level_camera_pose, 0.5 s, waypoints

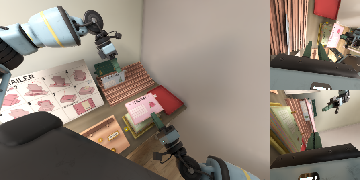R 87 393 202, -47 -13 87, 2 -99 -13, 3. L -89 271 401, 38 91 -18, 44 -35 -83, 22. Base. Head 22 47. Camera 516, 0 73 68, 100 0 0
R522598300453487587502401487003 L478568350538591482544465417022 B500500500 E500500

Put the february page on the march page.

R522610301443505582496400503000 L463576364518598511555499417022 E499500
